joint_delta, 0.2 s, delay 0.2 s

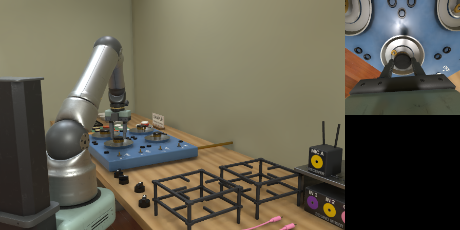R joints -7 44 19 80 -15 59 19, 615 197 953, -1 1 -100, 18 -98 -1, 48. Torso joints 535. Base. Camera -657 -598 1307, 91 38 -17, 38 -93 -1

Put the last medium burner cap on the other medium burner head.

R500500500501500499500512 B500500500
